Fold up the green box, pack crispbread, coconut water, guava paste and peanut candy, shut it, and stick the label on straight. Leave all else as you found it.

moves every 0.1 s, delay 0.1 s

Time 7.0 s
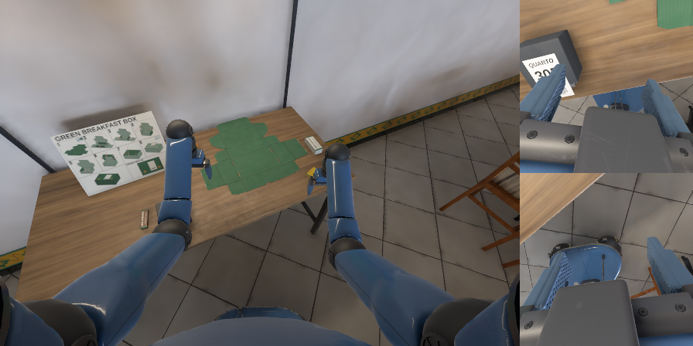C552 R562684370500600500600500501094e556639292 L435666377500600500600500501094e441632301

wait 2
B503498502
B506496503
B508495505
B510493506
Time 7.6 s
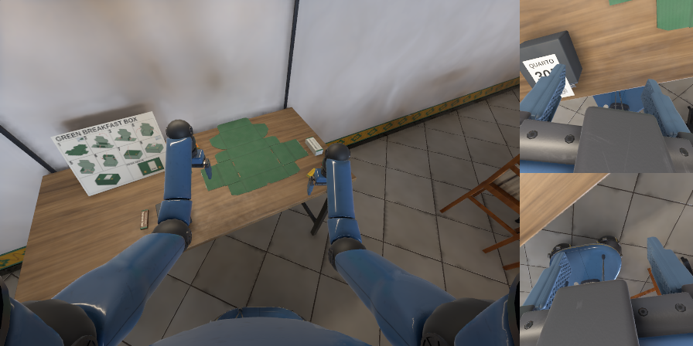C552 R562684370500600500600500501094e556639292 L435666377500600500600500501094e441632301

B513491508
B515490509
B517489511
R500500500 L500500500 B520487512
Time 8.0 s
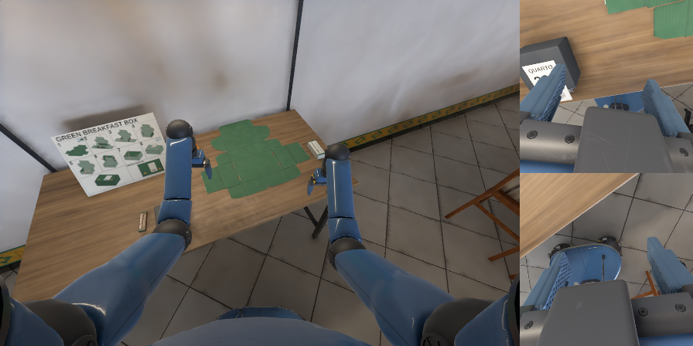C552 R562684370500600500600500501094e556639292 L435666377500600500600500501094e441632301

B522486513
B524484515
B525483516
B527482517
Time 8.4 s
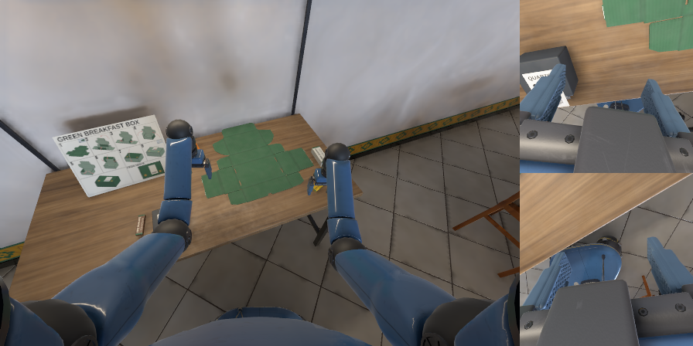C552 R562684370500600500600500501094e556639292 L435666377500600500600500501094e441632301

B529482517
B530480518
B531480519
B532479520
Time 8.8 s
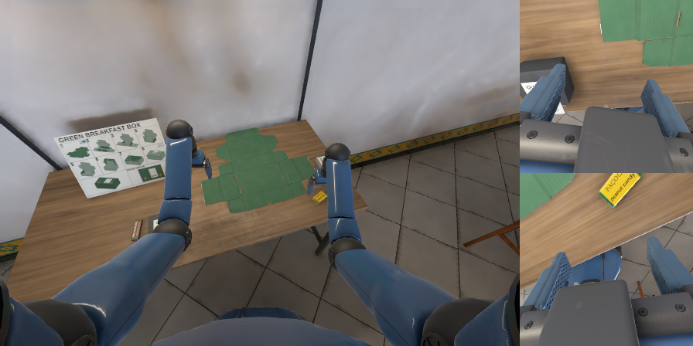C552 R562684370500600500600500501094e556639292 L435666377500600500600500501094e441632301

B533479520
B534478521
B534478521
B534478521
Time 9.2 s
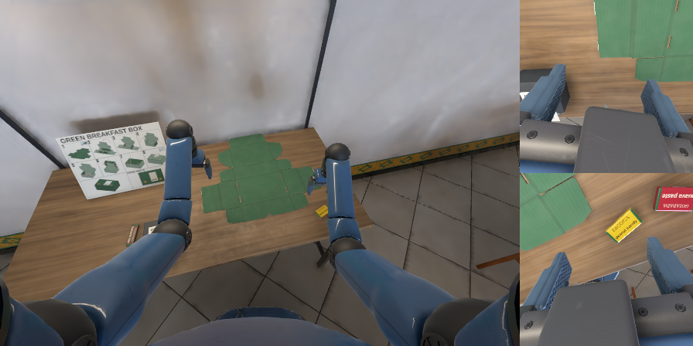C552 R562684370500600500600500501094e556639292 L435666377500600500600500501094e441632301

B534478521
B534478520
B534478520
B533479520
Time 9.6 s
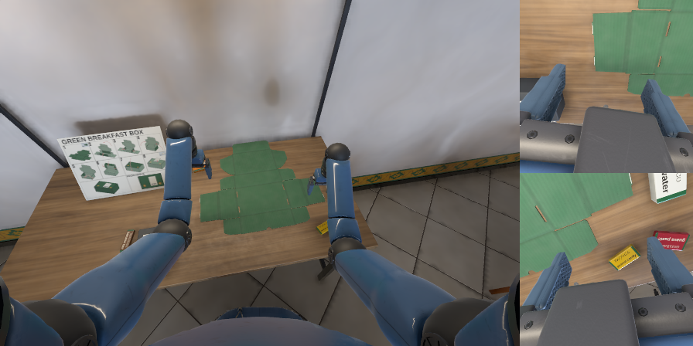C552 R562684370500600500600500501094e556639292 L435666377500600500600500501094e441632301

B532479520
B531480519
B530480518
B528481517
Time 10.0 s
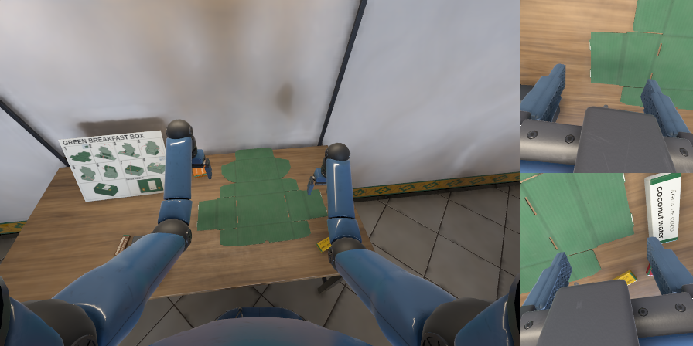C552 R562684370500600500600500501094e556639291 L435666376500600500600500501094e441632300

B526483517
B525484516
B523485514
B521486513
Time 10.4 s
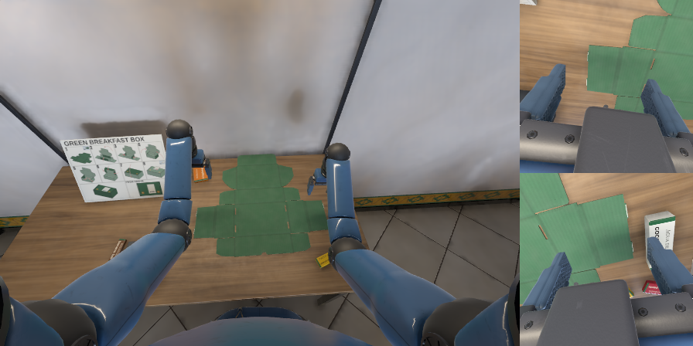C552 R562684370500600500600500501094e556639291 L435667376500600500600500501094e440632300

B519487512
B517488510
B515490509
B512492508
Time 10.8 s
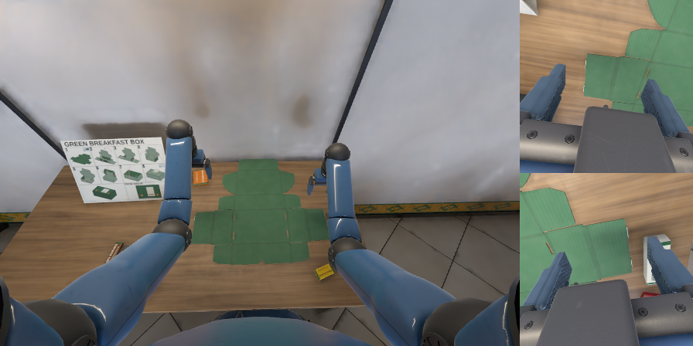C552 R562685370500600500600500501094e556639291 L435666376500600500600500501094e440632300

B510494506
B507496504
B505497503
hold
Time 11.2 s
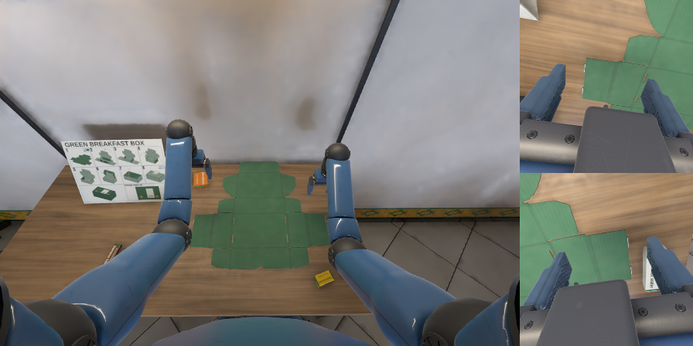C552 R562685370500600500600500501094e556639291 L435667376500600500600500501094e441632300

hold
hold
hold
hold
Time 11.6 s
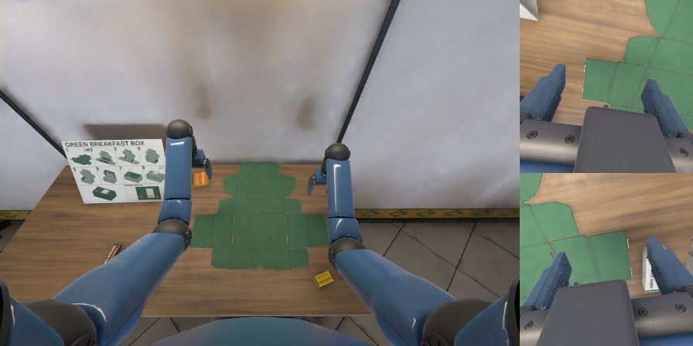C552 R562684370500600500600500501094e556639292 L435666377500600500600500501094e441632301

hold
R488517496500500500460 L506523492500500500460
R476534491500500500460 L512546483500500500460
R471540487500500500460 L514554479500500500460
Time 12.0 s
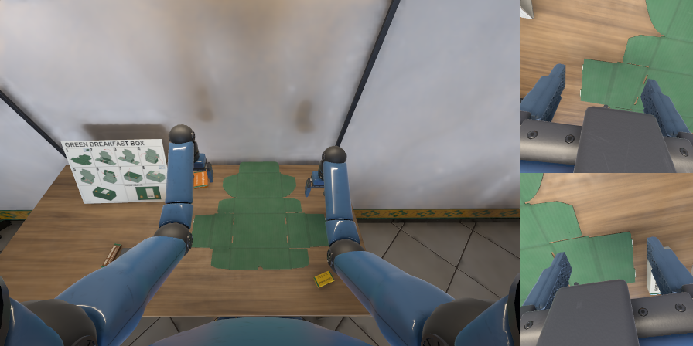C552 R557692368500600500600500501094e554641288 L438677373500600500600500501094e442636295

R473536489 L513553480
R483522493500499500460 L514553481500500500460
R495507498500499500460 L513549482500500500460
R500501500500500501460 L508530489501499500460
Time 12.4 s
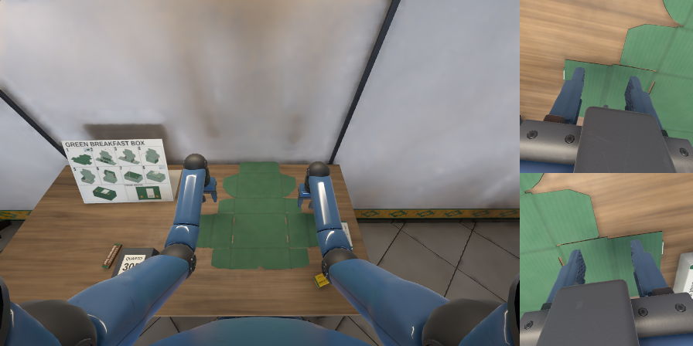C552 R549702365501600500600499502043e552643286 L444700365500600499600500501037e445642285

R501500500500500501460 L503509496501500500463
R500499500500500500472
hold
hold
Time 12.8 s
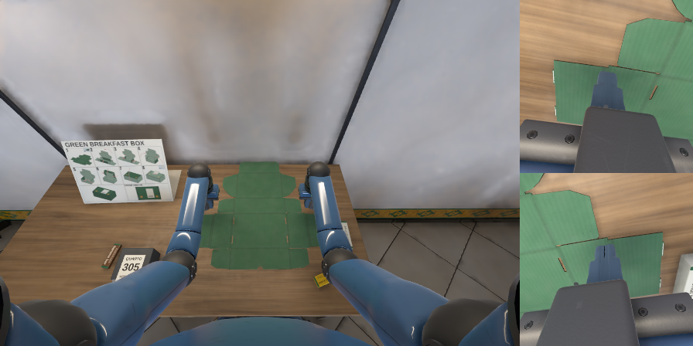C552 R549702365500600500600500502000e551643286 L444702364500600500600500501000e445643284

hold
R501513506 L500512507
R502525513 L501525514
R502529516501500500500 L502529516500499500500
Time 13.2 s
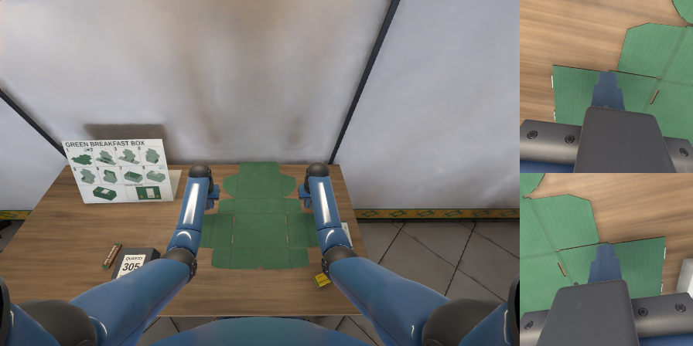C552 R550708368500600499600500502000e551641289 L445708367500600500600500501000e445641288

R502528515 L501528515
R501524509 L500524509
R500518503 L500519502
R500510499 L500510499
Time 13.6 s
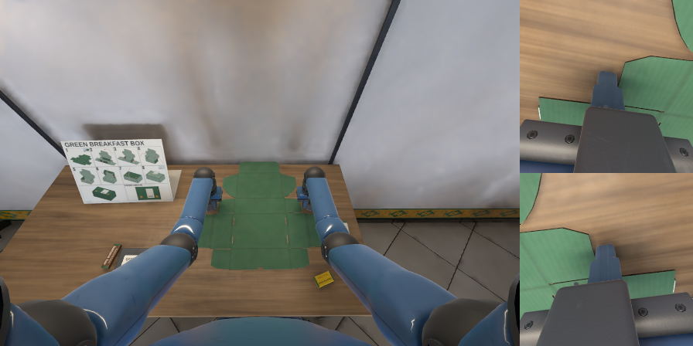C552 R550718372500600500600500502000e552637295 L445718371500600500600500502000e445637294

hold
hold
R496504499 L504504498
R492501499 L508501498
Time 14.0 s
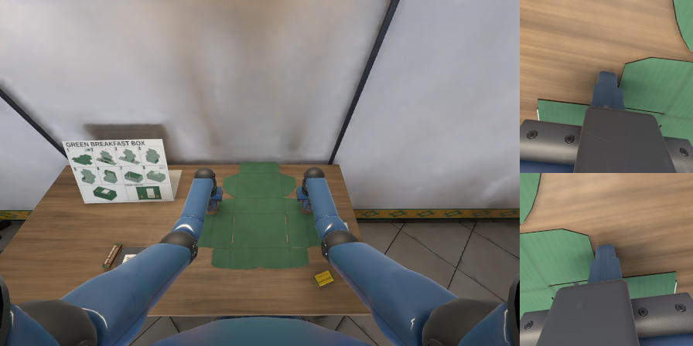C552 R550718373500600501600500501000e551637296 L445718372499600500600501502000e445637295

R492493499 L509493499499500499500
R495484499 L506484500
R493478500 L507478500
R489476499 L510476499
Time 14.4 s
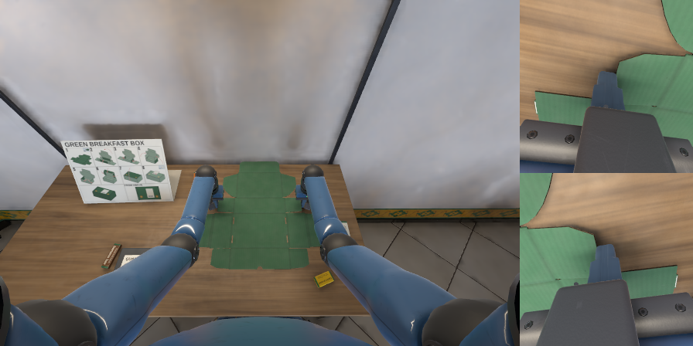C552 R548712372501600500600499501000e550638293 L447712371500600500600500502000e446638292

R484476498 L515476499
R480479499 L519479499
R477483499 L523483500
R474487500 L526487500
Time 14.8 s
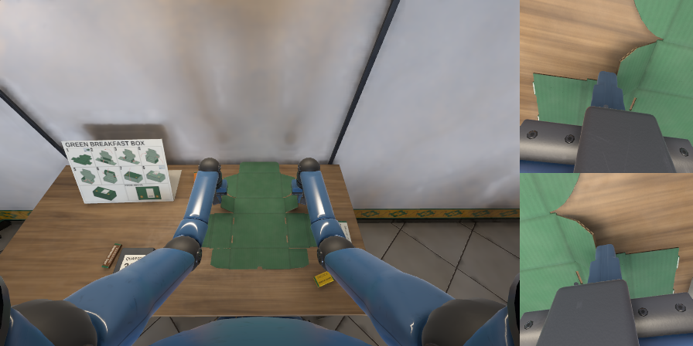C552 R540702372501600501600499501000e548639293 L454702371500600500600500502000e449639292

R472492500 L528492500
R472497500 L529497500
R473501500 L529503500
R474505500 L528508500
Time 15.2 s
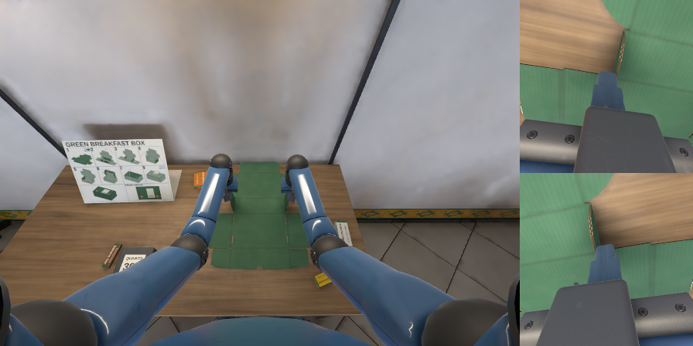C552 R528700372500600501600500502000e543638294 L467699372500600500600500502000e453638293

R475509501 L525514500
R477513501 L522515501
R481517500 L519517501
R485519499 L515519500
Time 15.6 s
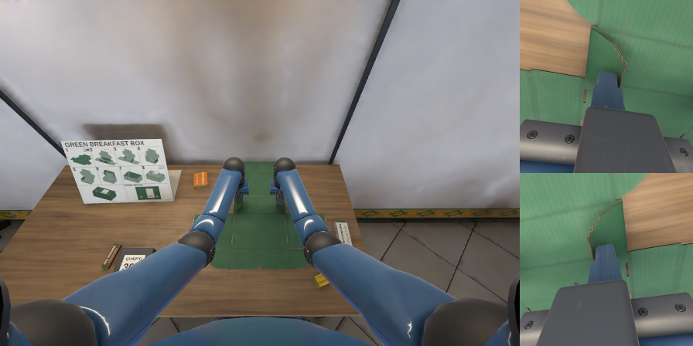C552 R518706371500600500600500502000e539636295 L477706371500600499600500502000e458636294

R489519499 L511519499
R493518500 L507518499
R496517500 L505517500
R498515501 L503514501
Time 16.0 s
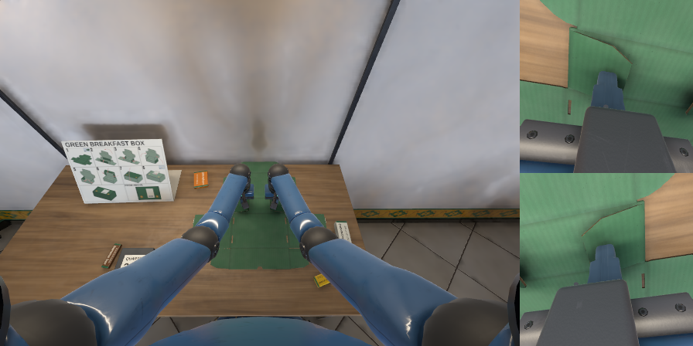C552 R515714372500600500600500502000e537634298 L480714371500600499600500502000e460633298

R499509500 L501508500
hold
hold
R508489500 L491489500
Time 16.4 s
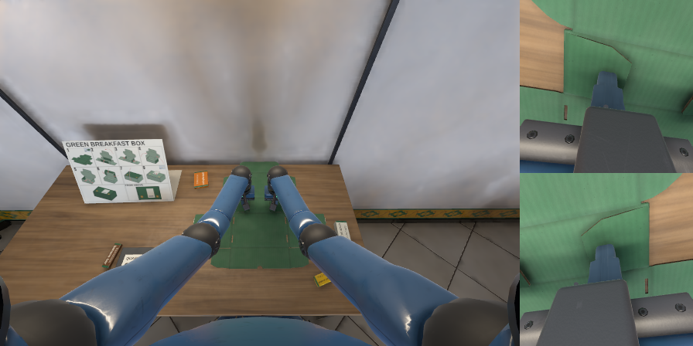C552 R515715373500600501600500501000e536633299 L480715372500600500600500502000e460633299

R516472500 L482472500
R519461500 L479461500
R519460498 L479459498
R519460498 L479460498
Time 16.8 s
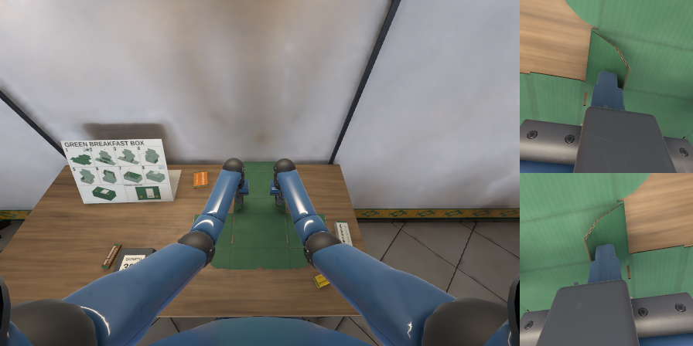C552 R522701372500600501600500502000e541637293 L472701371501600500600499502000e455637293

R519464495 L479464496
R519482479 L479482480
R521501461 L479501461
R521509452 L480509451
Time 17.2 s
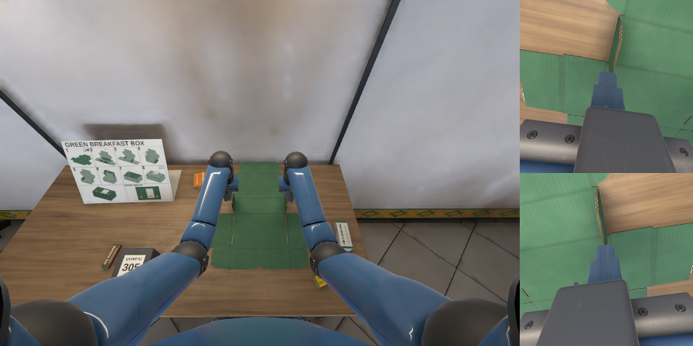C552 R531693362500600501600500502000e545643283 L463693362501600500600499502000e451643283

R521509450 L480508450
R521509450 L480509450
R520510452 L480510451
R520511453 L480511453
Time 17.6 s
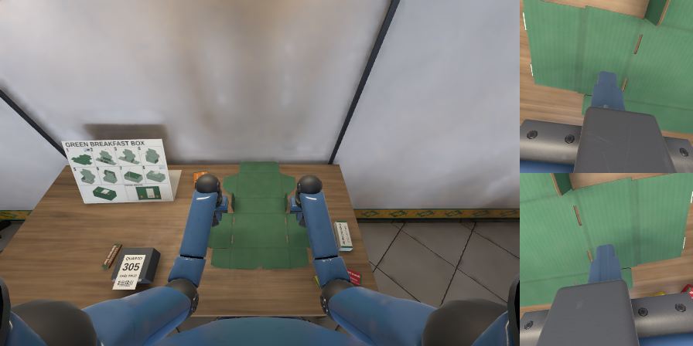C552 R540697342500600501600500502000e550651263 L454697341501600500600499502000e447651262

R519512454 L481512454
R518515457 L483515457
R515520461 L485520460
R511532467 L489531467
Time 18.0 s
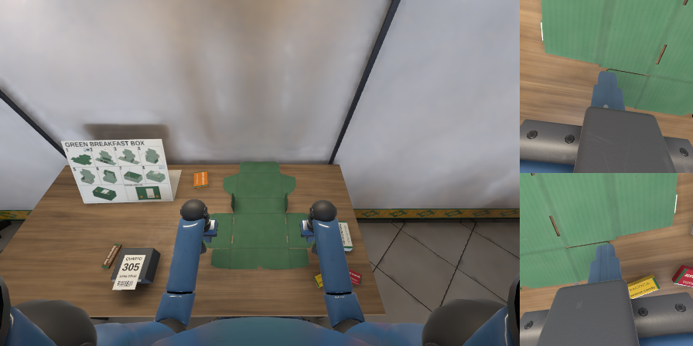C552 R548704322500600501600500502000e553653242 L447704321501600500600499502000e445653242

R508540475 L493540475
R504533487 L497533487
R500520497500501500500 L499520497
R496509500 L504509500500501500500
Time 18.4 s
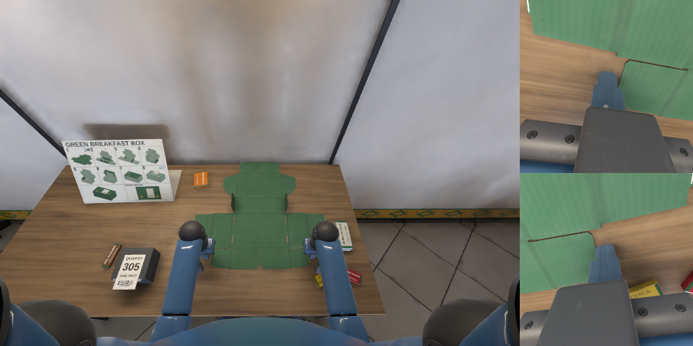C552 R550718315500600501600500501000e553652236 L445717314500600500600500502000e445652235

R493501500 L507501500
R493494500 L507492500
R495485500 L504484501
R492479500 L507479501
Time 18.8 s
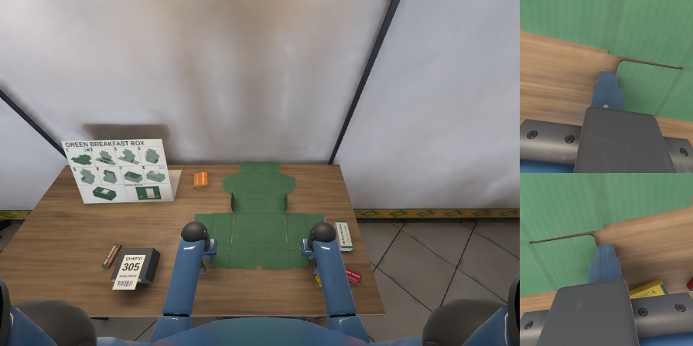C552 R548715315501600500600499501000e553652235 L447715314500600500600500501000e444652235

R489476500 L510477500
R485477500 L515477500
R480479501 L519478500500500499500
R476482501 L523482500
